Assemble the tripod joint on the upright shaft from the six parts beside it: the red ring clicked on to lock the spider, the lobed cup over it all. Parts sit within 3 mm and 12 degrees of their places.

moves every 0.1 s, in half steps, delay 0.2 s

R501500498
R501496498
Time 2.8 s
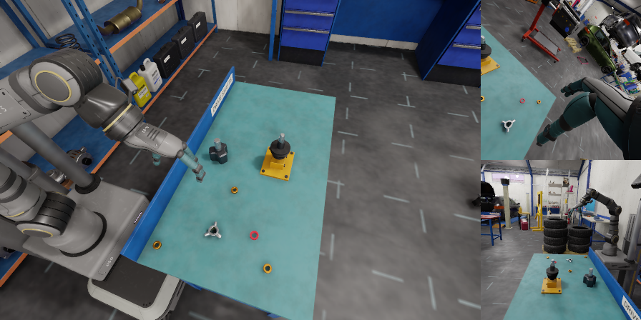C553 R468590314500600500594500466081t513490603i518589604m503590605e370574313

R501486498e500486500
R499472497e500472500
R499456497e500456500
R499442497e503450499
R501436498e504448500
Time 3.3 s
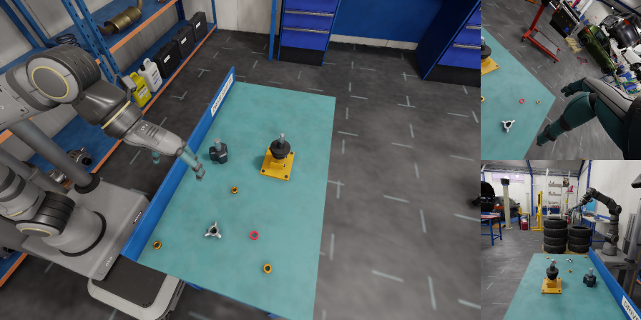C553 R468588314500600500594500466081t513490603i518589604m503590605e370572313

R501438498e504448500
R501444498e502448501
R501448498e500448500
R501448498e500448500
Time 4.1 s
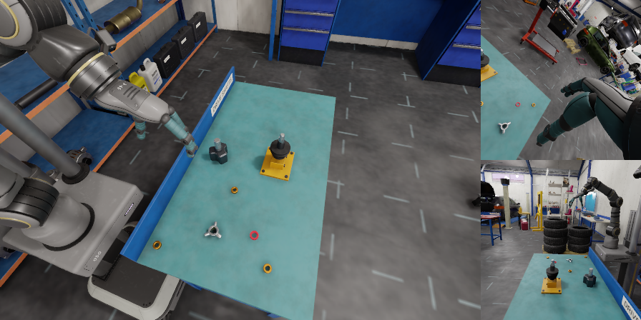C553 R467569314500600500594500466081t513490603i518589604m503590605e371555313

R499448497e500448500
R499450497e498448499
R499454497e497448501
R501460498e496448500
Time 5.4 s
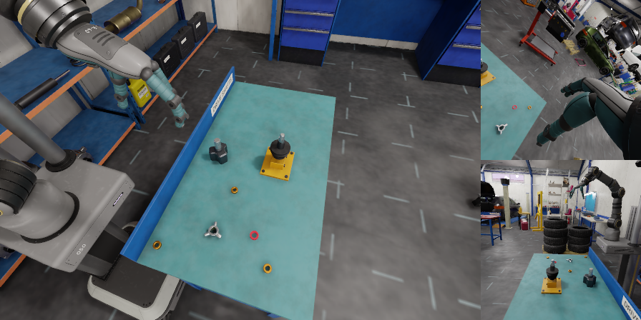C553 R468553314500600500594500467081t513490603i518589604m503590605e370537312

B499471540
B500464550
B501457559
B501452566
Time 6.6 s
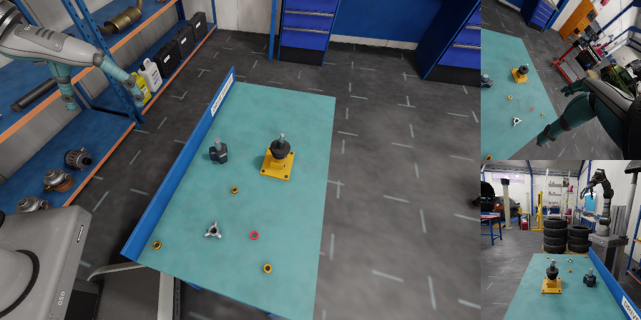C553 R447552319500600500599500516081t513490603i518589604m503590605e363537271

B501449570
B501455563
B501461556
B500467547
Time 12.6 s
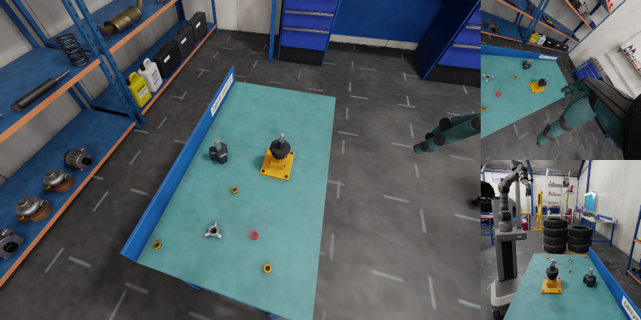C553 R556552281500600500484500599081t513490603i518589604m503590605e604537196

B504495504
B510489511
B518479519
B525471527
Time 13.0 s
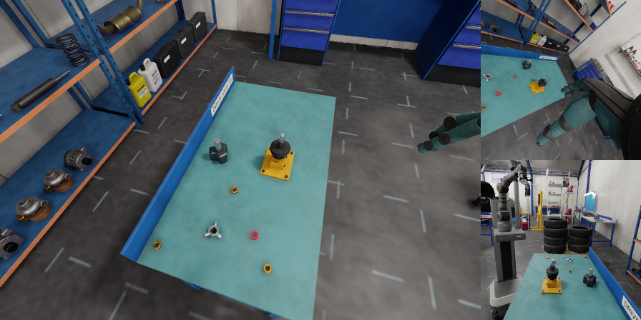C553 R557552281500600500483500599081t513490603i518589604m503590605e606537197

B532464534
B537459540
B542454544
B544451547
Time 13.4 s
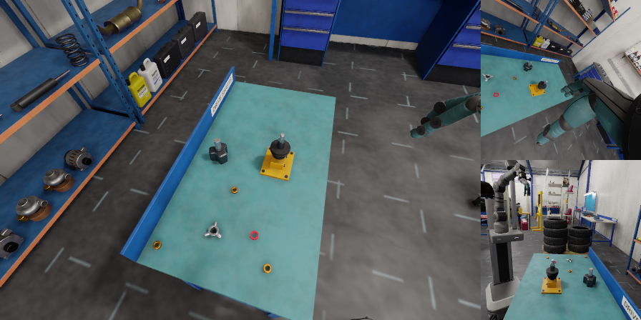C553 R559552289500600500476500597081t513490603i518589604m503590605e614537208

B546449548
B546449549
B546450548
B543453545
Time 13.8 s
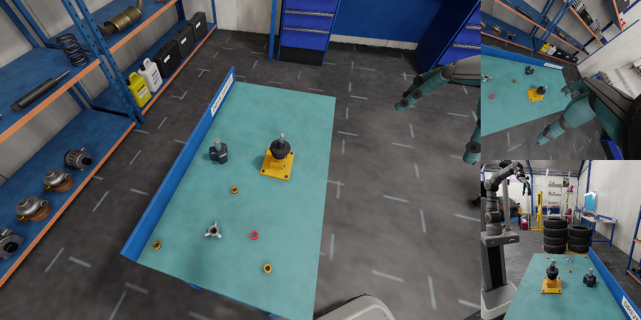C553 R561552302500600500463500593081t513490603i518589604m503590605e626537230

B539457541
B533462535
B527469529
B520477522
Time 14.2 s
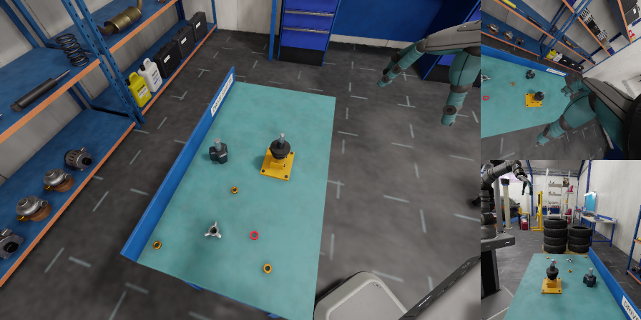C553 R561553317500600500451500587081t513490603i518589604m503590605e635537253

B513485514
B505493506
hold
hold
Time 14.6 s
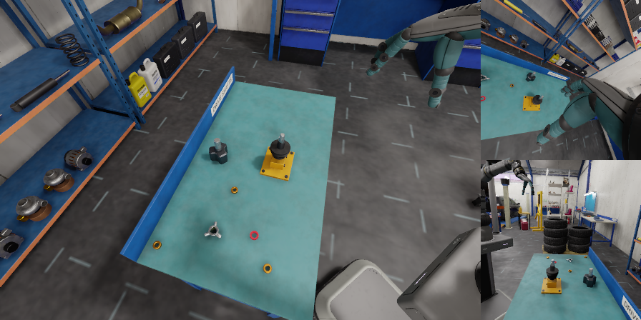C553 R560553324500600500445500584081t513490603i518589604m503590605e638537265

hold
hold
hold
B505498505
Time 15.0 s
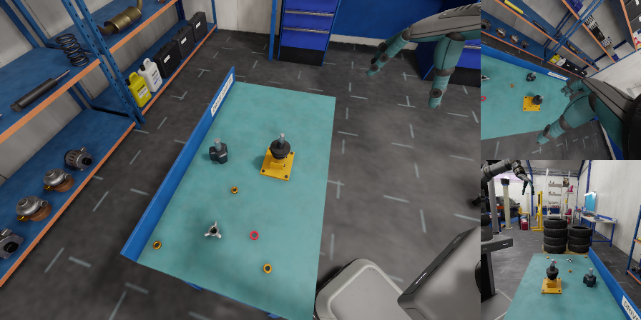C553 R560552323500600500445500584081t513490603i518589604m503590605e638537266

B514496514
B524493525
B534490534
B543487543
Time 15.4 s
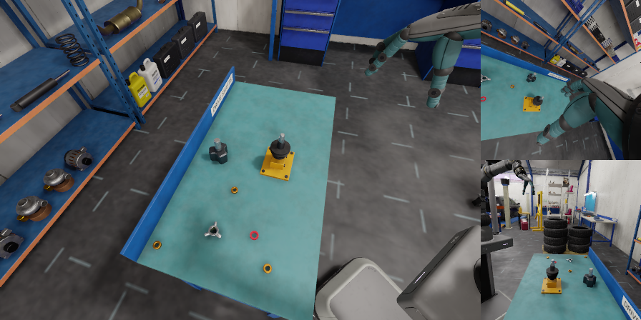C553 R559552323500600500444500583081t513490603i518589604m503590605e637537268

B550486551
B557485558
B562484564
B566483568
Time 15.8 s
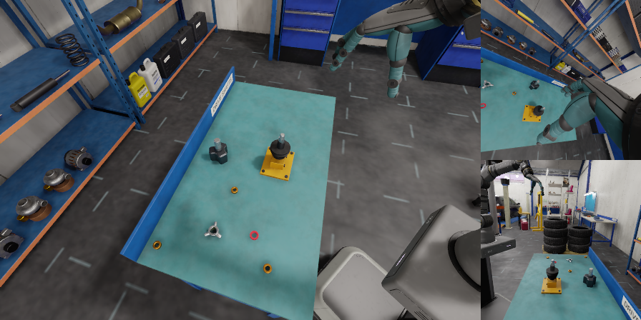C553 R545552329500600500434500575081t513490603i518589604m503590605e630537283

B568482570
B569482570
B568482569
B565483566
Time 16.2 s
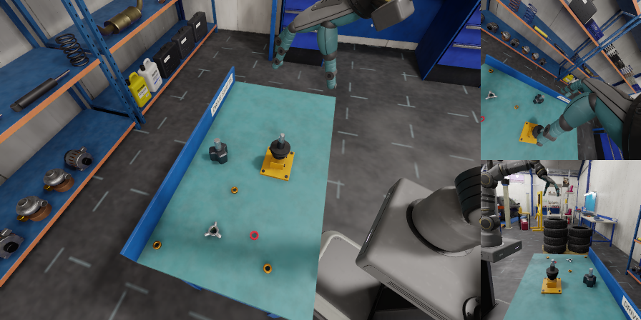C553 R522552334500600500421500561081t513490603i518589604m503590605e615537304

B561484562
B555485556
B548487549
B540489541
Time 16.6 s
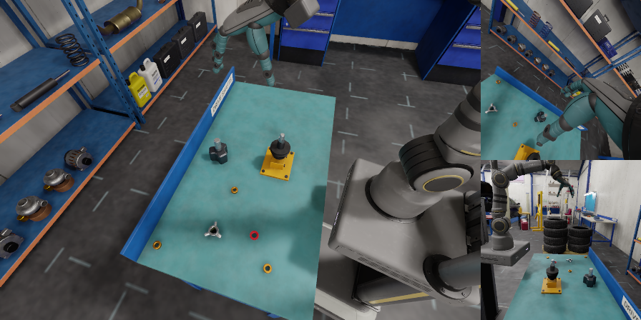C553 R498553334500600500411500545081t513490603i518589604m503590605e595537322

B531491532
B521493522
B511497511
hold
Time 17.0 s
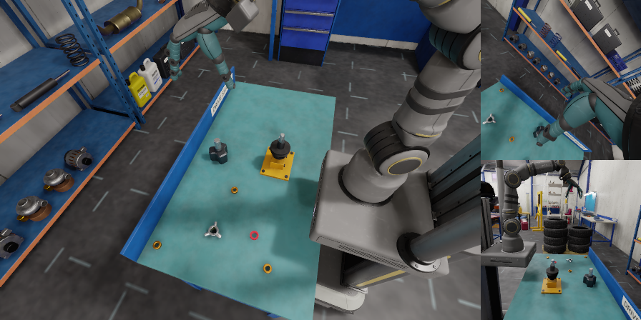C553 R483553331500600500406500534081t513490603i518589604m503590605e581537332

hold
hold
hold
hold
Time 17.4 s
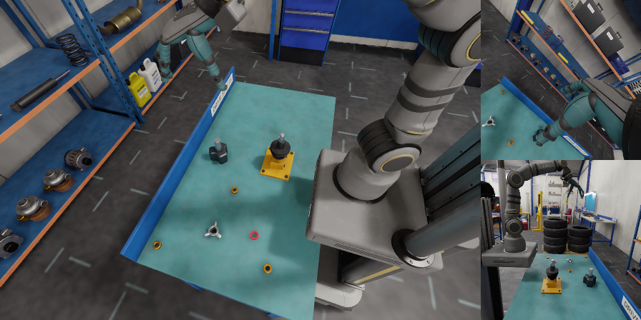C553 R481553330500600500405500532081t513490603i518589604m503590605e578537333

hold
R497502501
R487514499500496500500t500506501i500494501m500494500
R474532496500490500500t500510501i500490501m500489500
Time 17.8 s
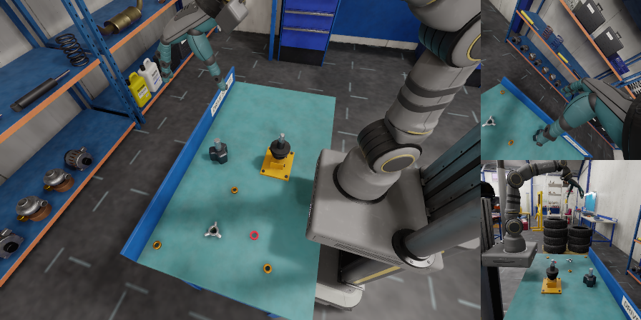C553 R481553331500600500405500532081t513490603i518589604m503590605e578537333

R460550492500484500500t500512503i500492502m500494500
R451564489500480500500t500502500i500499500m500499500
R443576487500476500500t500501500i500499500m500499500
R439582484500472500500t501516500i500490500m500493500
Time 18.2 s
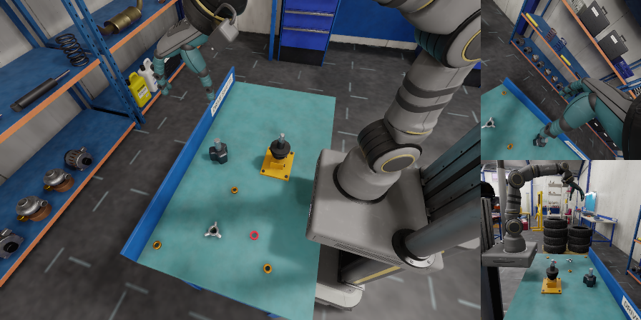C553 R477558329500600500403500526069t513499606i518580606m503581605e577537333

R439586484500466500500t500498499i500500499m500498500
R442588484499464502500t500502500i500499500m500498500
R445590486499460502500t500493499i500504499m500501500
R448590485499458502500t500497499
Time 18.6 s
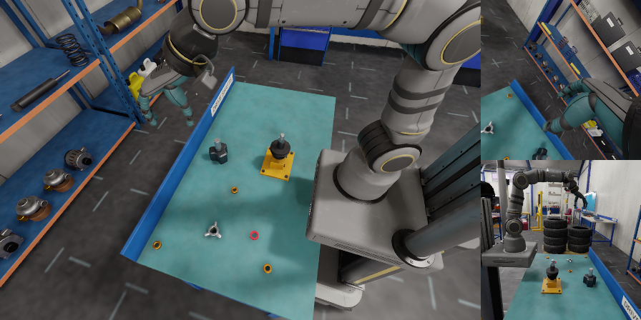C553 R466572326501600501400500509061t513504605i518576606m503578605e571538333

R454590487500456500500
R459590487498456499500
R466590487498454499500
R472590488499452502500
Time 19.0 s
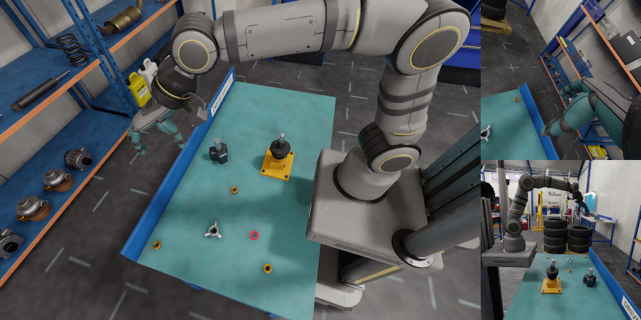C553 R458587324500600501401500484066t513500604i518579605m503579605e563540334

R479588488499450502500
R484588488499450502500
R490590489500450500500
R496592491500450500500
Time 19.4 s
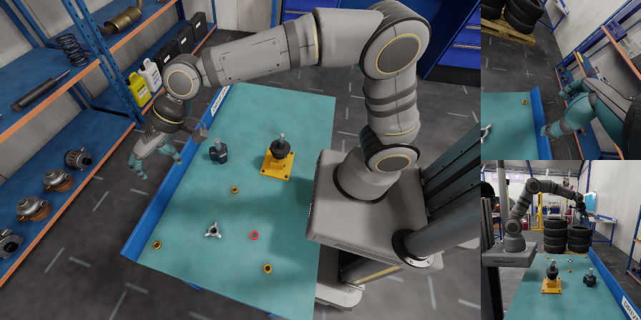C553 R453603321500600500409500458066t513500604i518579605m503579605e554543337

R505594491500452500500
R510594492499452502500
R517596491499452502500
R521600492500452500500
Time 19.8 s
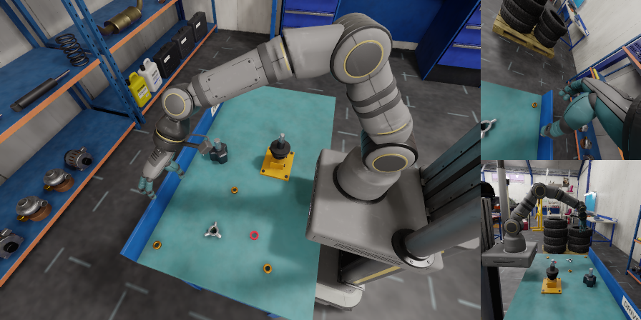C553 R453619319500600501425501434066t513500604i518579605m503579605e546548342

R528602491498454499500
R535606493500456500500
R539608493500458500500
R544610494500460500500
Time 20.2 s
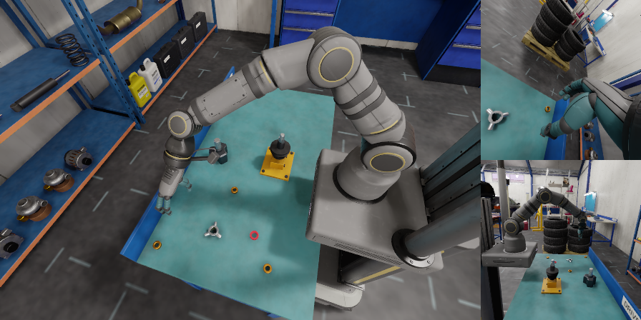C553 R456636318500600500446500416066t513500604i518579605m503579605e539555347

R547608496500462500500
R550606495500466500500
R550602495500470500500
R547596496500474500500
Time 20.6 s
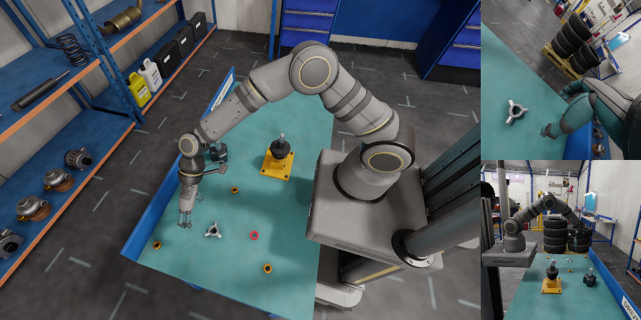C553 R464654316500600500467500406066t513500604i518579605m503579605e534563353

R543584495500478500500
R534568497500484500500
R522542499
R512520500
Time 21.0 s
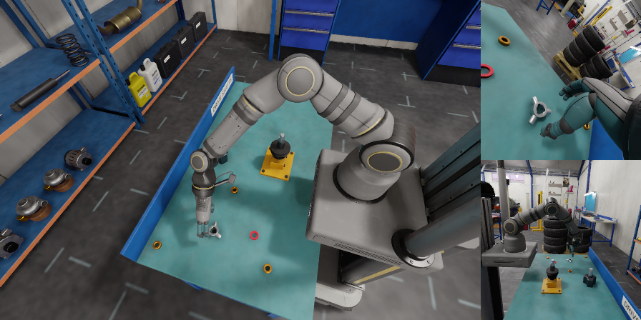C553 R471670316500600500482500402066t513500604i518579605m503579605e530570357

R504506500500498500500
hold
hold
hold
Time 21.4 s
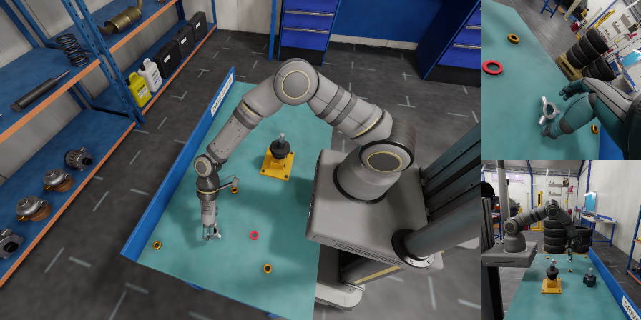C553 R473675315500600500485500401066t513500604i518579605m503579605e529573358

R499518502t500506500i500493500m500495500
R499536502t500512500i500488500m500489500
R499548502t500505500i500497500m500495500
R499544502t500512499i500493500m500496499
R500532500t500501500i500497500m500498500
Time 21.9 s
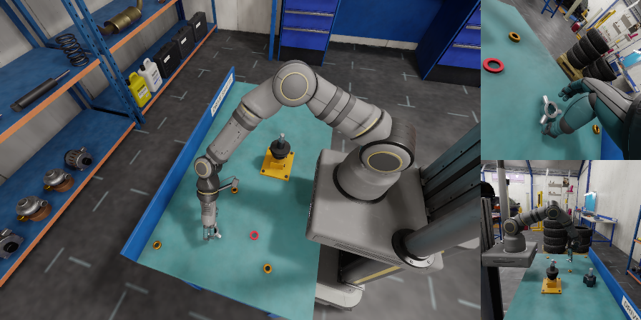C553 R473677315500600500485500401056t513505604i518573605m503574605e528575358

R500518500t500504500m500498500
Rt500506500i500496500m500497500
Rt500509500i500494500m500496500
Rt501510499i500493500
